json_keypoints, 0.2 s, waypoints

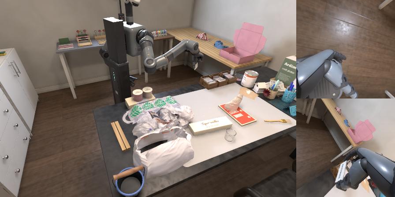R 354 -534 968, 7 -11 -99, 98 17 5, 43, tips 17 6 124, 27 86 125, 6 44 70, -13 41 63. L 212 236 502, 63 -66 -41, 11 -45 89, 96, tips 17 13 122, 29 -106 123, 6 -107 125, -18 -107 121. Base. Camera -768 -1314 1570, 49 64 -59, 79 -61 -1
{"right": {"points": [345.9, -521.4, 1086.8, 323.3, -539.9, 966.2, 385.0, -529.0, 969.3], "thumb": [17.1, 5.9, 123.9], "index": [27.2, 86.5, 124.5], "middle": [5.6, 43.8, 70.0], "ring": [-13.3, 41.3, 62.5]}, "left": {"points": [136.2, 315.0, 551.1, 218.1, 209.8, 553.5, 205.2, 261.5, 450.4], "thumb": [16.9, 12.6, 122.0], "index": [29.1, -106.0, 123.5], "middle": [5.6, -106.9, 124.6], "ring": [-18.0, -107.0, 121.0]}, "base": [0.0, 0.0, 0.000]}

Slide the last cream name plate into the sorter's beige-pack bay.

{"right": {"points": [434.1, -487.5, 1019.0, 415.7, -521.7, 903.0, 462.7, -530.0, 907.9], "thumb": [17.0, 9.3, 123.3], "index": [27.4, 83.4, 124.6], "middle": [5.6, 43.8, 70.5], "ring": [-13.2, 41.3, 62.4]}, "left": {"points": [136.1, 314.8, 551.8, 218.7, 210.3, 553.9, 205.2, 261.9, 450.9]}, "base": [0.7, 0.0, 0.000]}
